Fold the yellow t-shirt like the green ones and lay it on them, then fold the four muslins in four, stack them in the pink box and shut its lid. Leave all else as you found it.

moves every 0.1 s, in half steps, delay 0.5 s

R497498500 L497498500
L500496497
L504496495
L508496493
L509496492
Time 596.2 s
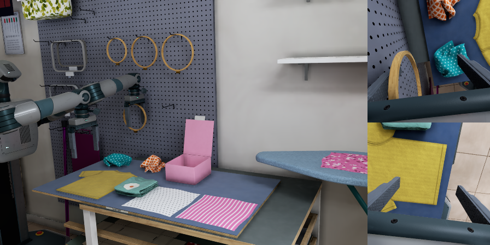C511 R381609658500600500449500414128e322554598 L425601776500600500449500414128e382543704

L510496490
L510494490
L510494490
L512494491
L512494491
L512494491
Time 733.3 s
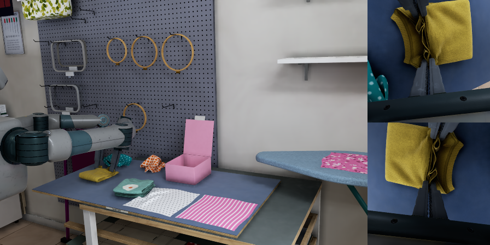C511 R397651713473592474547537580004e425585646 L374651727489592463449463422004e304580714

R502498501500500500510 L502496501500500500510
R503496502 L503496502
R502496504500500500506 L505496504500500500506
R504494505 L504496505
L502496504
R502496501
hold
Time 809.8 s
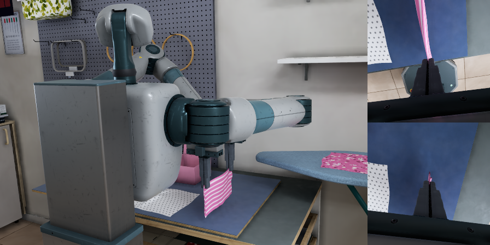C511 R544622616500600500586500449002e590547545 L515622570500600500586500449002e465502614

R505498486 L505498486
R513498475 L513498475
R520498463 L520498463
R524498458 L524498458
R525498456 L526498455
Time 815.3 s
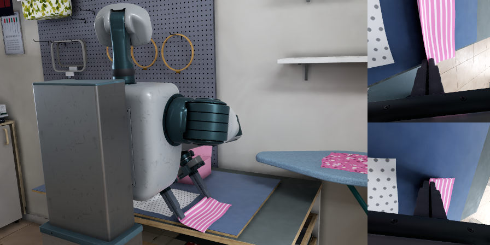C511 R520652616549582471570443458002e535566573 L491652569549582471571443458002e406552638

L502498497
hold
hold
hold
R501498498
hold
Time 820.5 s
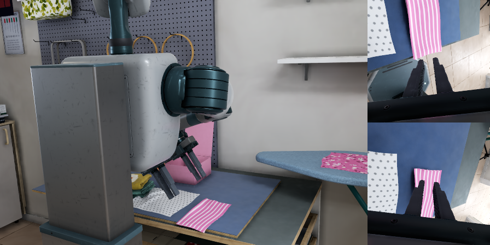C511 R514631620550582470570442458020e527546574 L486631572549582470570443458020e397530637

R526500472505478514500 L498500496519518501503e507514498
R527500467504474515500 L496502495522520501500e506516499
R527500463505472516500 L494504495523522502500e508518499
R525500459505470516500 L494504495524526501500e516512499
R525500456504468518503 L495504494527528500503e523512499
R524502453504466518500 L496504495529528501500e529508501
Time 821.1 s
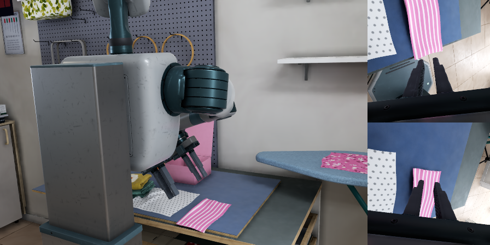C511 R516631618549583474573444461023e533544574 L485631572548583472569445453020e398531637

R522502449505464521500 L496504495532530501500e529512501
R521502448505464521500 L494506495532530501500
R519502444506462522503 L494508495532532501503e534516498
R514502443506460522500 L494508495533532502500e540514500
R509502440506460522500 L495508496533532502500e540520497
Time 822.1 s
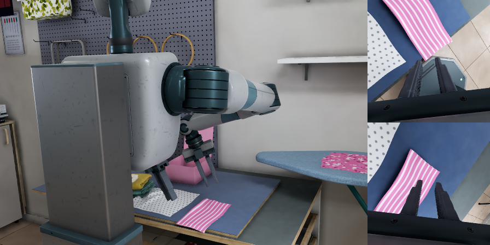C511 R525632603534594499594466496029e569539560 L483633571539591488545470416029e406537637

R488504439508456499500 L498510493532536507500e548530488
R487508436509458494500 L500510493531534508500e551530488
R484512434509458492500 L502512491530534510500e557526487
R481516431510458490500 L504512491528534509500e565520483
R479516430510460490500 L506514489528534509500e560526482
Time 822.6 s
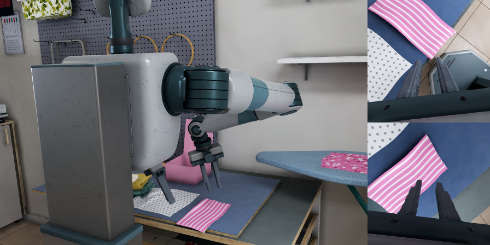C511 R525633591520598510595479522032e583538550 L482635571536593501524491403032e414542636

R475518429509460492500 L506514489527534510500e553532479
R472518430509462492500 L507514488527532510500e551536478
R471520431509462492500 L508514489526530509500e547536477
R470520433509464492500 L508514489524530508500e538538476
R469520435506466492500 L508514489524528508500e539534477
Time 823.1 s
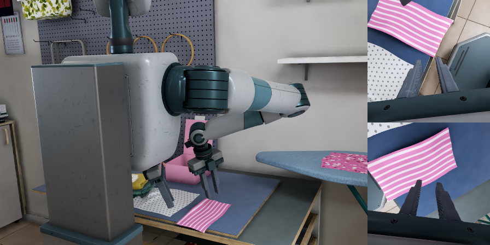C511 R523635580518596522585474546032e587539546 L482637570533594512501512401032e424548633

R468518439506468492500e481554496 L511512488522526507500
R468518442506472492500e488566486 L508512489521524505500
R469518445506474495500e486568482 L510510490520522507500
R471516449506476495500e484558488 L509508492518520506500
R473514455506478495500e486554485 L508508493515518506500
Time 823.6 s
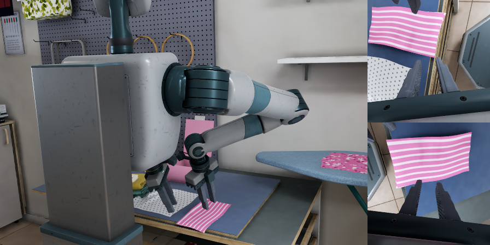C511 R518639566517593532568466564032e585545546 L484641568530593521479528406032e434555629

R479510467e491542486 L505504494510514503500
hold
R494502491500496500500
hold
L498500499
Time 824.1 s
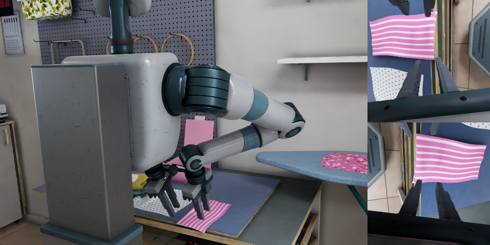C511 R512642555514591539553460575032e582556545 L486643566530591529462539416032e443559625

hold
R498498499
hold
R497498500
R494500501 L497500500
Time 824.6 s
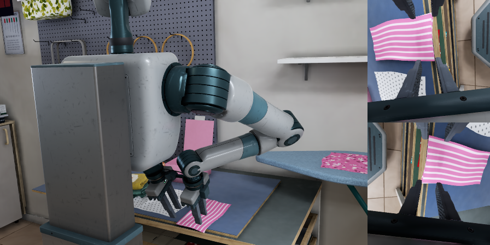C511 R510644552512590541547458577032e580562543 L487644566531590531457542420032e447559623

hold
hold
R498498499
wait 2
R500508500e503508492 L501508498e490510500
R500518503501500498503e505518484 L504518501e481522499
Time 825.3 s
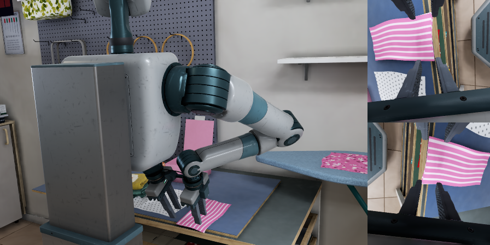C511 R509644552512590541547458578032e580562543 L486644566531590531457542420032e447559623

R501532506e505526479 L506530502e465538497
R500538507e508536469 L509538504500498500503e455546494
R500542510e511544458 L508542506e460542493
R500544510e511550451 L508544506e470534493
R501542508e508542459 L508540506e476526492
R501536506e503528472 L509534504500500500500e478526493
R499524504e501514486 L505524504e482520494
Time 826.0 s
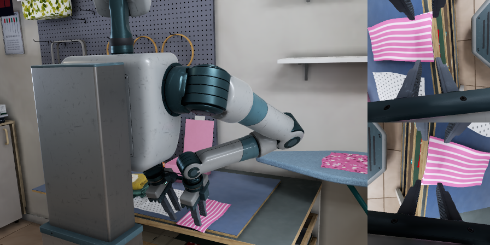C511 R509646552513590542547458577035e580564541 L487646566531590531457542420032e444562623

Re500506493 Le487512498
L500504500
hold
hold
hold
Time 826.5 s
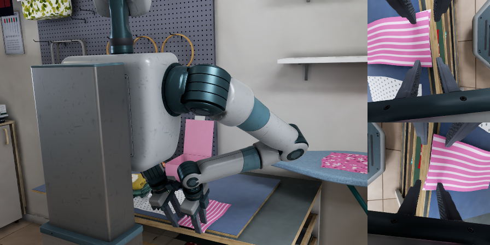C511 R510654554513590542547457577035e582572534 L489654567530590531458542420035e439569621

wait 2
L500500500
R500500500
L500502500
L500502500
L500502500
L500502500
L500502500
R500500500 L500502500
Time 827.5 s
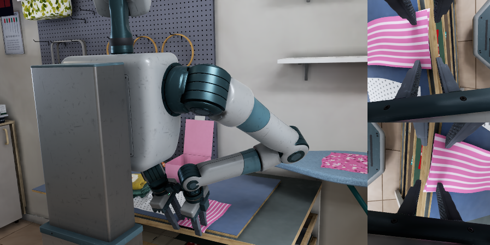C511 R510656555513590542547457577035e582573533 L489656568530590531457542420035e437571621

L500502500
hold
R498500499
hold
hold
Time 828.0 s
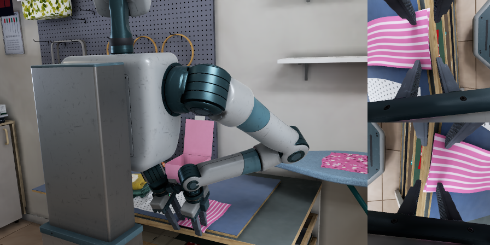C511 R510656555513590542547457577035e582573533 L489657568530590531457542420035e437571621

hold
L500500500
L500502500
R498500499
L500502500
R500500500
R500500500
L498500499
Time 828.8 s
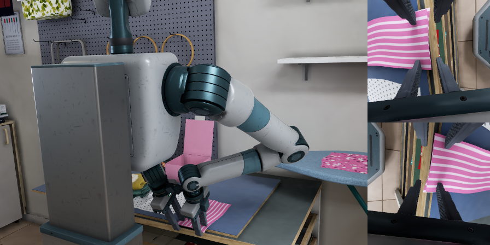C511 R510657555513590542547457577035e582573533 L490657568530590531457542420035e437571621

R500498500500500500496 L500500500500500500496
R502498501
R500498503500500500496 L498500499499500502495
R500496503 L500500500
R502498504501500498496 L498500499499500502495
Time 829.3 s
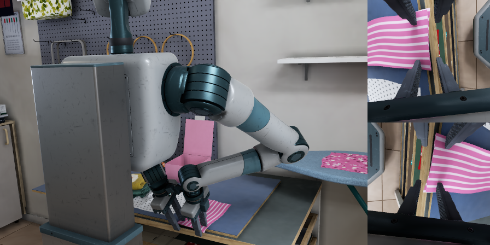C511 R510657555513590542547457577035e582573533 L490657568530590531458542420035e437571620

R502496504 L500500500
R502498504500500500494 L498500499497500500495
R502496504 L500500500
R502498504498500499496 L498500499497500500494
R502496504 L500500500
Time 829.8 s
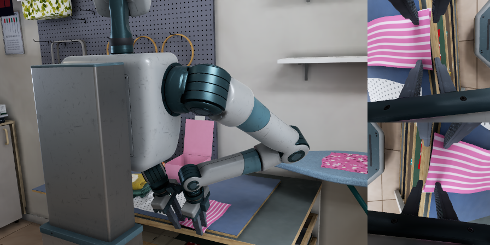C511 R510657556513590542547457577023e582573533 L490657569530590532458543420023e437571621

R504496505500500500493 L500500500499500502493
R506494509500500500493 L500498503499500502493
R507496510 L499500502
L499500502
hold
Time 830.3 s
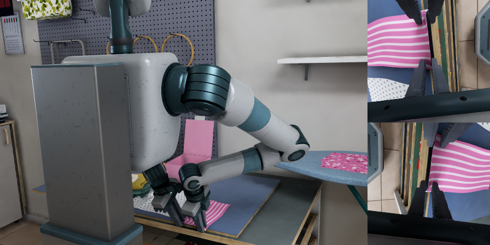C511 R510656556513590542547457577014e582572533 L490656569530590532458543420014e437570621

R500498500500500500495
hold
R498502499 L499502502500500500490
hold
hold
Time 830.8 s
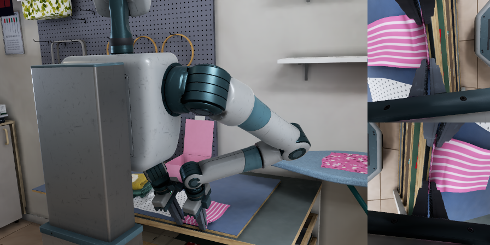C511 R512655558513590541547457578005e583571534 L491656570530590532457542420006e437570621

hold
hold
hold
R500496500 L498500499
R500488500 L500492500
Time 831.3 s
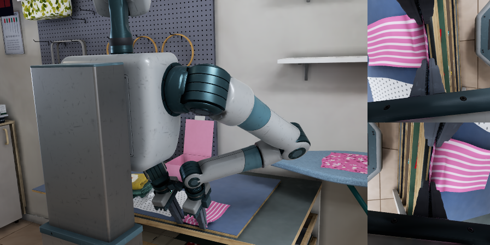C511 R512655558514590542546457577003e583570534 L491655570530590532457543420004e437569622

R500482500 L499486502
R500476503 L500480503
R500472503 L500476503
R504468505 L502470504
R504466508500500500500 L504466508
R506466509499500502500 L506464509497500500500
R508464513495500504500 L508464513493502502500
R510464517491500506500e524446508 L510464517491502506500e494444528
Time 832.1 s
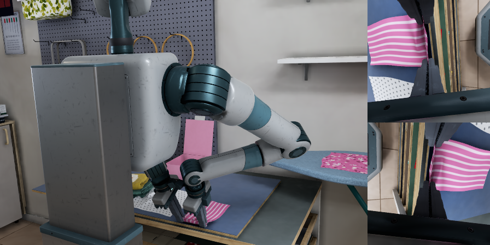C511 R512653558513590541547457578002e584569534 L491653571530590532457542420002e437568622

R512462521488500506500 L513462522488502506500
R514464525487500508500 L515462526487500508500
R517464527486500509500 L519464529486500509500
R519466531484500511500 L519466531484502511500
R522468534482500511500 L521468535483502510500
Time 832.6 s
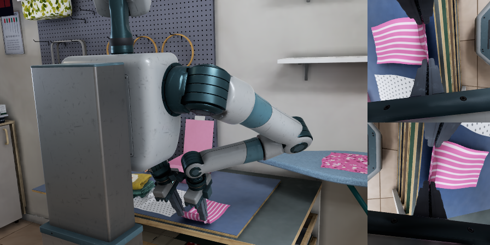C511 R513647560513590541547458578002e586565535 L492648572529591530457541419002e437564625

R523470539482500511500 L523468539482502511500
R525472543482500511500 L525472543482502511500
R527474545482500511500 L527476545482502511500
R528478546482498511500e518436499 L529478549480502510500
R529480549481498513500 L530482550480500510500
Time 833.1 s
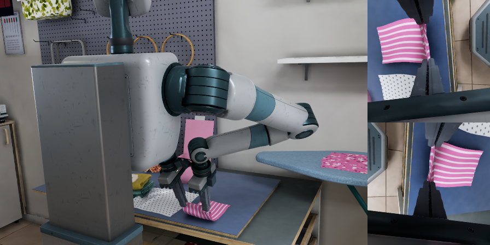C511 R516640565508594533549468581002e591553536 L495641577525594522454531417002e435552630

R530486550481500513500 L531486553480500510500e497454508
R531490553481500513500 L531492553480500510500
R531496553482500511500 L531496553482502511500
R531500553482500511500 L532500551482502511500
R530504550482500511500 L530502550482502511500
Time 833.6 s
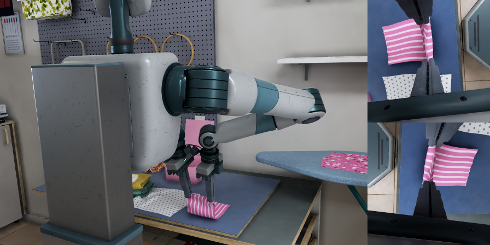C511 R521636573501598520550482585002e596541535 L500636586517598510451517415002e431540634

R529506549482500511500 L530506550480502510500
R528510546482500511500 L528510546480502510500
R525516543482500511500 L527516545480502510500
R523520539483500513500 L525520541483502510500
R521524535484500511500 L523524537483500510500
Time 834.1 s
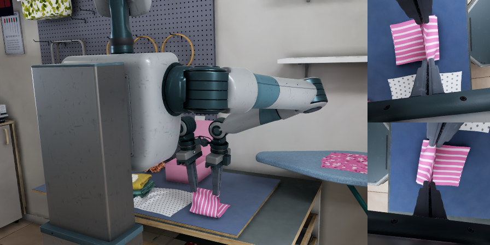C511 R527634584492599507551498586002e597533536 L506635596510599496450502414002e431533635

R521526533484500511500 L521526533483500510500
R517528530484498511500 L517528530483500510500
R515530526483498510500 L515528526483502510500
R513532522484498508500 L514530525486502509500
R511530518484500508500 L510532520486502509500
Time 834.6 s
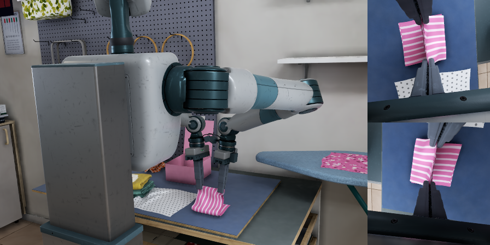C511 R532637593485599494550513586002e594535539 L512637605503598483449487415002e434535634

R509530514487500508500 L508530516487502508500
R507530510487500508500e463530527 L506530512487502508500
R506530509487500508500e461532526 L506528509488502509500
R504528508488500506500 L502528507490500507500
R502526504488500506500 L502526504490500507500
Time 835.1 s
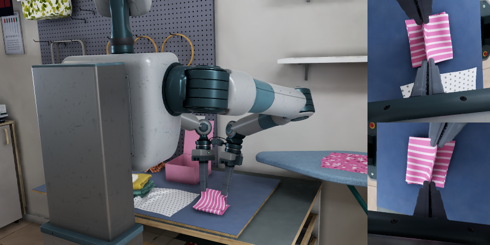C511 R536643599478596483548526584002e589542543 L515643611496596471450473418002e440543631

R502524501491500506500 L500524503491500506500e539528474
R500522500491500506500 L500522500491502506500
L500514500
hold
L498502499
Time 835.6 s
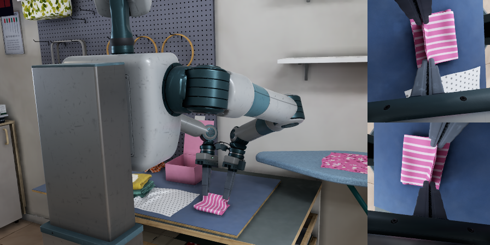C511 R537649602472593474546536581002e583548547 L517649614490592463451463421002e447550626

hold
hold
hold
hold
hold
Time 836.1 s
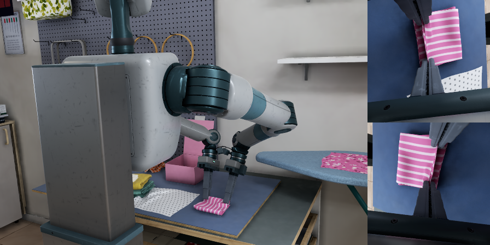C511 R538653602469590469545542579002e578553549 L517653615487590458451457424002e452554623

R501500498
hold
hold
hold
R500500497 L497500498
R498502496 L497502498
R498504496 L495504496
R499504494 L496506495
R499504494
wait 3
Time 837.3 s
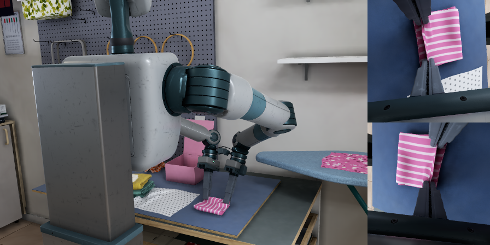C511 R538653602469590469545543579002e578553549 L517653615487590458451457424002e453554622

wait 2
R500498500500498500510 L497502498500500500510
R502498501500498500512 L497502500500500500512
R500496503 L499498502
R502496504500500500506 L502498504500500500506
R502494504 L502498504
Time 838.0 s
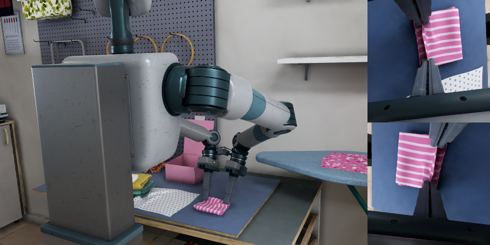C511 R538654602469590469545542579002e578554549 L517654615487590458451457424002e453554622

R502496504 L502498504
hold
hold
L500498500
hold
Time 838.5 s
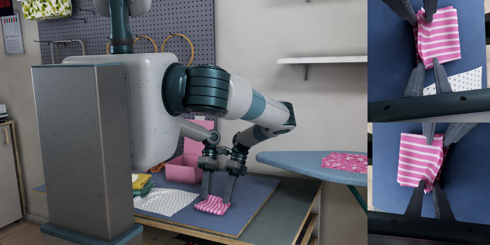C511 R538653602469590469544543579020e577554549 L517653615487590458452457424019e453555622

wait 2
R502498507 L504498505
R508496513 L508496513
R512494521 L513494519
R513492522501502498500 L516490522
R512484524 L516482522
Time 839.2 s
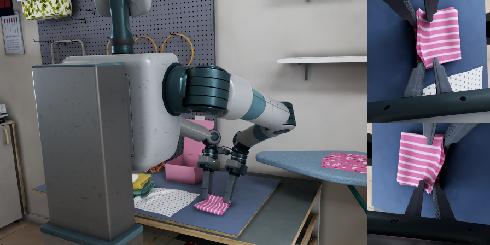C511 R538653603469590469544543579020e577553550 L518653615487590458452457424019e453554622

R512474521 L513472522
R511456518 L511454518
R511442516501500498503 L508442516504500498505
R511434508508504493500e529448494 L505440504511500496500e480450527
R512434497515508486500 L500446493522498491507
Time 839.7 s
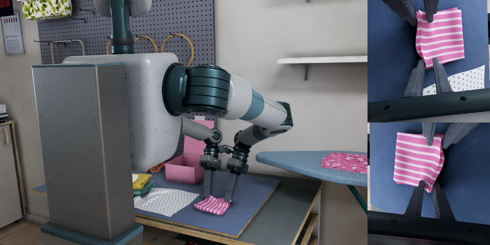C511 R540652606469590469545543579020e575554551 L520653619487590458452457424020e456555621

R519436481521512478500 L494452471528498489500
R525436466525514476504 L490456450532498487505
R532438454525514476500 L487460431533500485500
R537440443525514476500 L483464418533500485505
R542448436525514476500 L482470413533500485500e483436517
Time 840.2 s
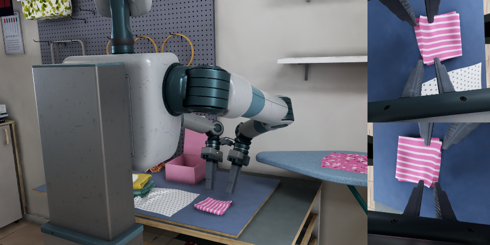C511 R543644610471591471547540579023e576549552 L522644622488591460451460423030e456550622

R543454432525516476503 L484476414532500487500
R542462429520520480500e557450425 L485484422528500489500
R541468431515524483500e547460433 L488494429524500491500
R539476430507532488500e537466443 L491504438520500493500
R539482430502536491500e532476447 L492516447516500495503
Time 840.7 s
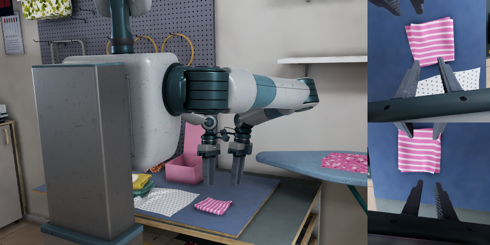C511 R549632603484598489559518579027e592534541 L521637612496598482449483416040e446537630

R537486430498538493500e532486444 L494524454514502495500
R535488432496538495500e529490447 L495528459512502497500
R533490435495534496500 L497530463510502497500
R528494441495530496500 L495530469508500499500
R518494459497520498500 L495520479506500499500
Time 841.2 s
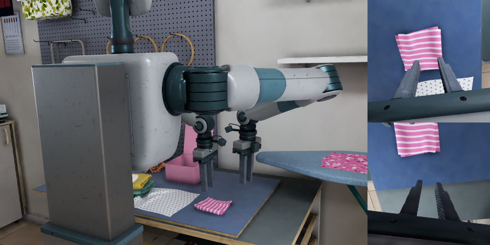C511 R557626590496600502571501570030e604523527 L519635598503600501449502414040e448528630

hold
R503498490
L498500499
hold
hold
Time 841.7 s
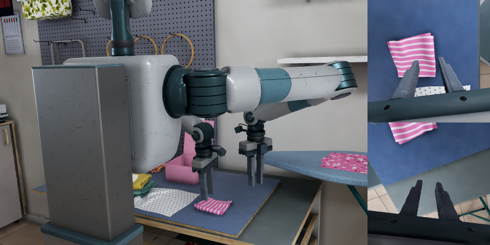C511 R564624577500600501586500551030e610521516 L518641591505600508448510415043e453532628

L499508502500502500500
L499518504497504500497
L500530507496506502500
L500536510496506502500
L500540507496504502500
L499542504497504500500
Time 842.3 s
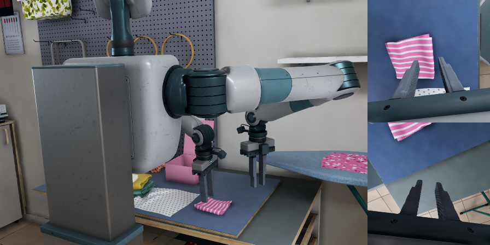C511 R565624576500600500587500549030e611520514 L518642590505599509448510415043e455533627

L499540502
L497536500
hold
L498512499500500500500
L498504499
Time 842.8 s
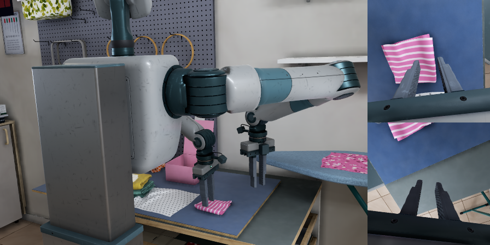C511 R565624576500600500587500549030e611520514 L519648591504600507445508417040e454537627

hold
hold
hold
hold
L498500499
